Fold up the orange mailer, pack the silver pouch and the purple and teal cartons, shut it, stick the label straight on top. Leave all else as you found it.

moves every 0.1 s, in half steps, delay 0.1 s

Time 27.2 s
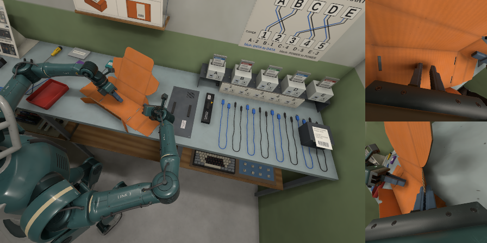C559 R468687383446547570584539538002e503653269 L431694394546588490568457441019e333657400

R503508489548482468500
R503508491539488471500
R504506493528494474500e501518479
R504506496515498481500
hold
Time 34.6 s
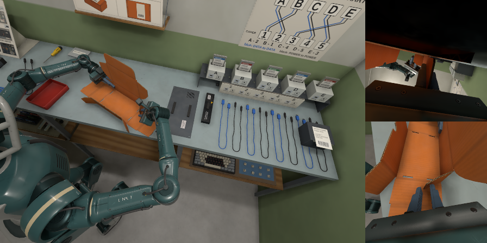C559 R461689371453575547527461588020e502646272 L421688415581531449553500585002e319669397

R475504517512476450500
R479502521511474452500
R482502521512474450500
R483504528514472452500
R485504538515472453500
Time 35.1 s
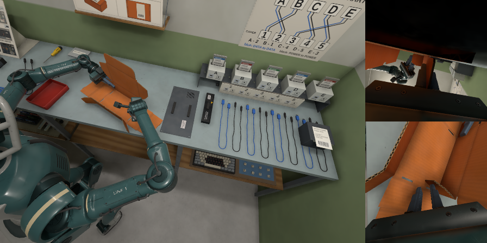C559 R455689375479584549487448584020e498638280 L421688415581531449553500585002e319669397

R489502551518478453500
R495502557519486457500
R499500538512494473500e479480530
hold
R500500503501500499500
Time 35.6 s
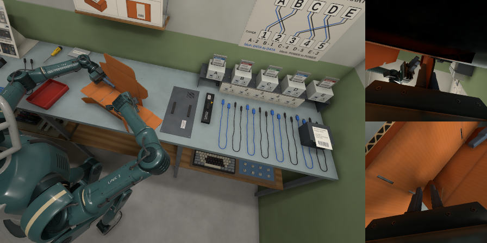C559 R453690386503580560453448571020e491631292 L421688415581531449553500585002e319669397

R501504501
hold
hold
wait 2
R501504504
hold
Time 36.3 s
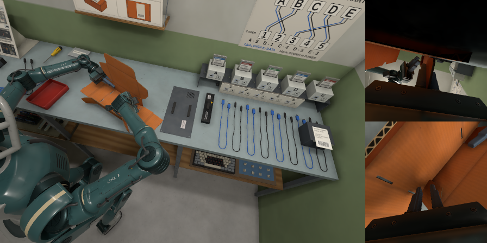C559 R452690386503580560452448571020e491631292 L421688415581531449553500585002e319669397

hold
hold
R496476487500500500480
R491450469497500503500
R494436452482498510500
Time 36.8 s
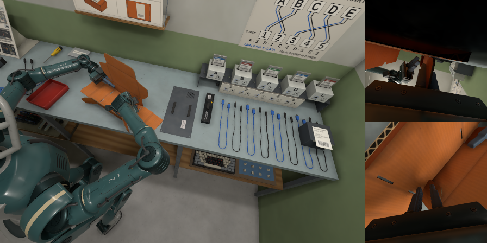C559 R452686384503580560452448571010e492629289 L421688415581530449553500585002e319669397

R495438436465496519500
R491454418459496522500
R485476404458496520500
R476494393463494517500e512494459
R471504393469494514500
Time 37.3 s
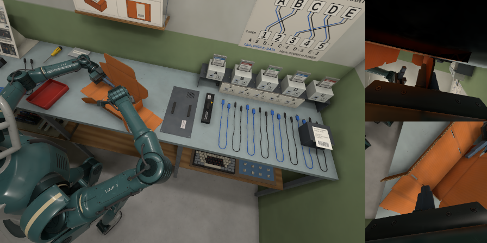C559 R449674365489593536457463583000e494625281 L421688415581531449553500585002e319669397

R468520418475496512500
R468538455479498510500
R476564482485500507500
R490578496
R518566498496502501500e510526498
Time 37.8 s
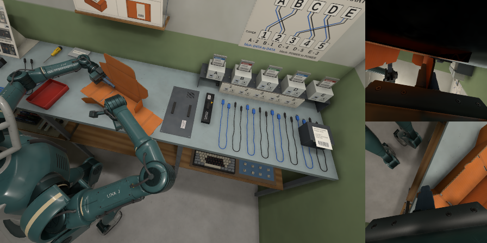C559 R441684347479596515458477588000e497629278 L421688415581531449553500585002e319669397

R547544498e513518479
R561522509500492500500
R563508528504482499500
R551502545506480497500
R536502558503482497500
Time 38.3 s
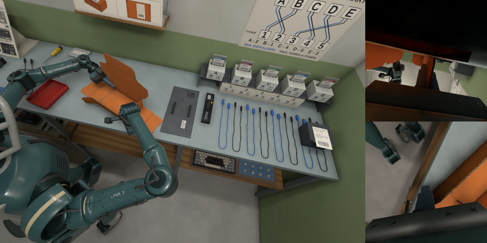C559 R454692350478596514451476584000e499634276 L421688415581531449553500585002e319669397

R518502565503482497500
R502504566501480499500
R482502561499480501500
R465502556497480503500
R451502544497480503500e467500557
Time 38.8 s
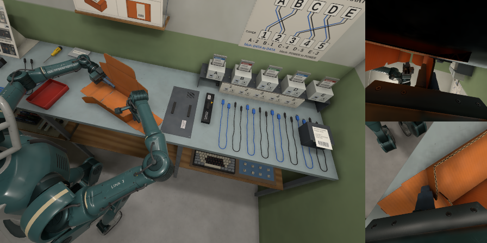C559 R454692366475596510436476573000e493637292 L421688415581531449553500585002e319669397

R442502530497480506500e468498550
R436500511497480506500
R436502494497482506500
R460502492
R490496499499496501500
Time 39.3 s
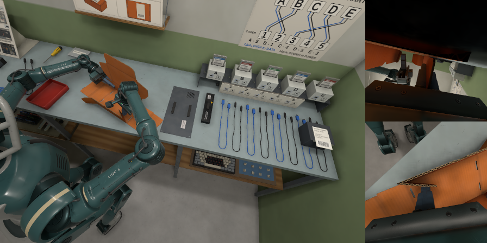C559 R439692370470596502425475561000e487637301 L421688415581531449553500585002e319669397

R509472508
R519446515501500499500
R528442511511500486500
R538450504521500470500
R542460497526498462500
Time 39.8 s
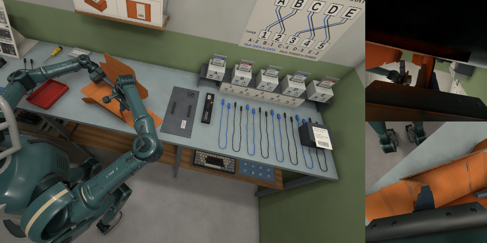C559 R443681372478597508423478559000e486629298 L422688415581531449553500585002e319669397

R545468494529498459500
R538476493531498457500e501450459
R528482494526498459500
R516490498517498474500
hold
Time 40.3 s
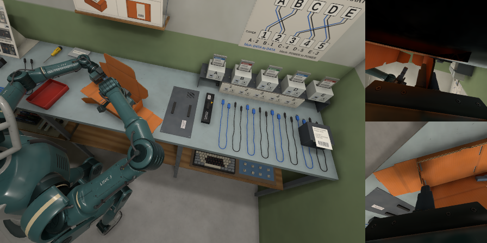C559 R452673369514593534416494554000e487618289 L421688415581531449553500585002e319669397

hold
R500502503
hold
hold
R507510510510502490532
R516518518521504479500
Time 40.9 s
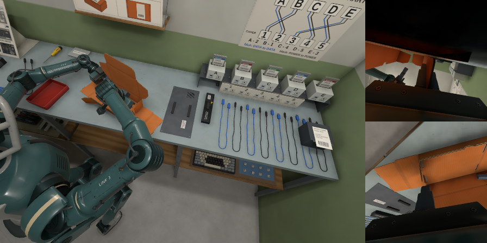C559 R453674370519591537416495554000e487618289 L422688415581531449553500585002e319669397

R519530521527504473500
R516544518524502476500
R509562511515500487500
R503572506
R500566503
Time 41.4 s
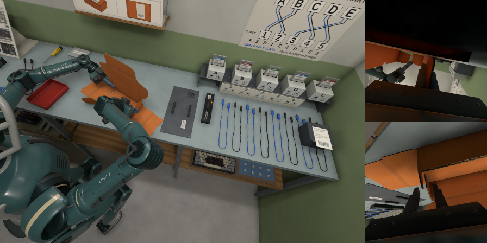C559 R456687374533579552416499555032e486622293 L422688415581531449553500585002e319669397

R500550503
R501528507
R504512510
R506510511499500499500
R507508513
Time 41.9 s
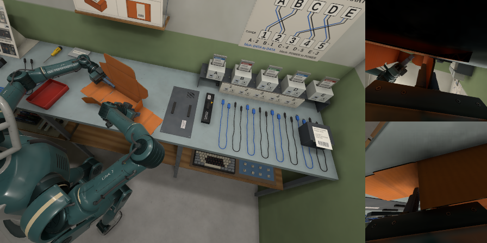C559 R457693375533579552416499554032e487625295 L421688415581531450553500585002e319669397

hold
hold
hold
R500508503501502499468
hold
R500508503
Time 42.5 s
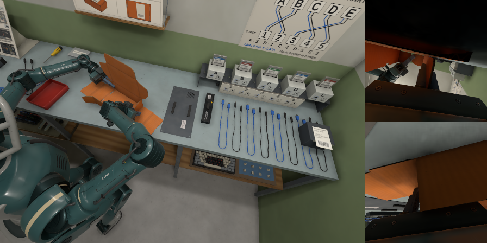C559 R457693376533579552416499555024e487625295 L422688415581531450553500585002e319669397

hold
hold
hold
R503508500500500500500
hold
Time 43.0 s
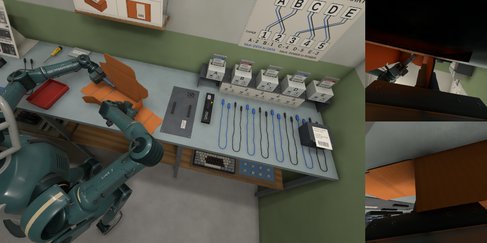C559 R457693376534579551416500555003e486625296 L422688415581531450553500585002e319669397

R503510500
R503516500
R503518500
hold
hold
L503504503500500500500
hold
hold
hold
L501502501500500500500
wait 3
L501502501500500500518
hold
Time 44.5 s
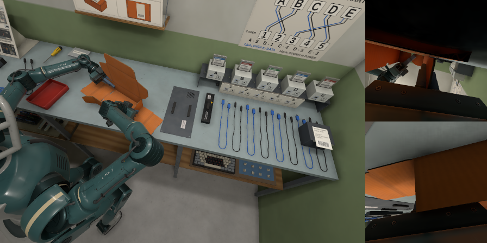C559 R456693376534579551416500555003e486625296 L422688415580531449553500585006e319669397

hold
hold
L496502504501500501500
L479504516507500510500
L461504529511500514500
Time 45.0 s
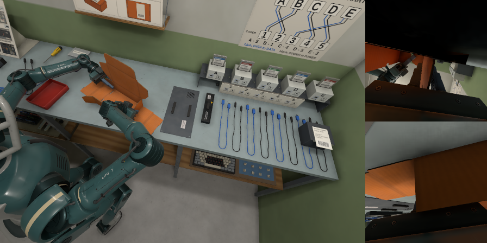C559 R456693376533579551416500555003e486625296 L419688417580534450553499585020e319668397

L451504536520500511500
L451504533531500505500
L456506522538500504500
L463506506542502505500
L469504478535508510500
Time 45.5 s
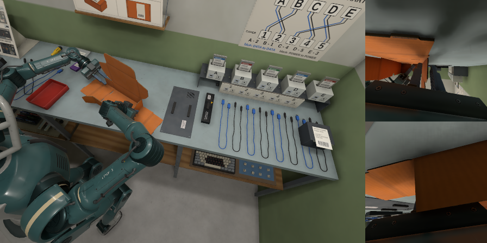C559 R456693376533579551416500555003e486625296 L407689423577553463554478581020e308663395

L474502452527512515500
L487502445528514517500
L501504448537516517500
L512504459544518512500
L519504469550520509500
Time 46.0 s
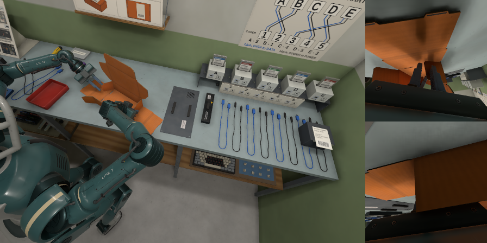C559 R456693376533579552416500554003e486625296 L404690409564573476568461562020e302658393

L524504479551522508500
L525502486551524508500e523478511
L525502491550524509500
L527500493550526509500
L534502497548526508500
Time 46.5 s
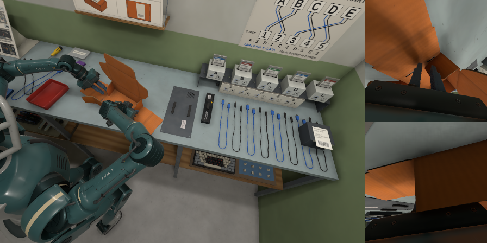C559 R456693376533579552416500554003e486625296 L411690405554584502582447522020e308653396

L542502502548526505500
L550502512550520501500
L551500516547514498500
L533498512527506498500
L511500506
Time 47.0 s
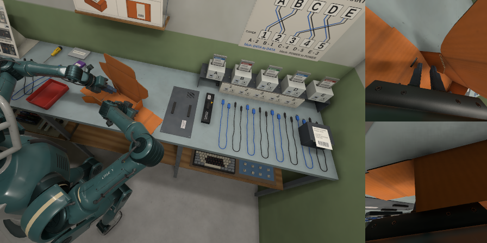C559 R456693376533579552416500555003e486625296 L422690407554580527584447487020e319652398

L501502504500500500500
hold
hold
hold
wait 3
L491480494500500500479
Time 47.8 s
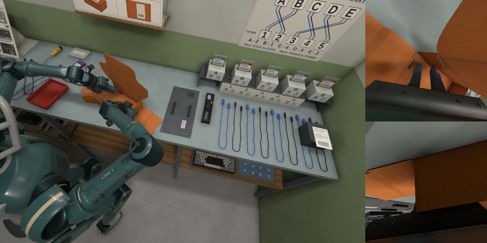C559 R456693376533579551416500555003e486625296 L422690408554579527584447486020e319652398

L477454486497500503500
L460440478485500513500
L446440469472502523500
L430454460465504530500
L419476451465506530500
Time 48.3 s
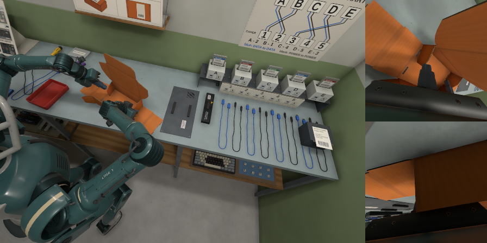C559 R456693376533579551416500555003e486625296 L410676400543590512590458493000e314645397

L410492440468506527500
L412504433473504524500e459494485
L436520437479504519500e467498488
L466538449483504514500
L486562469489502511500
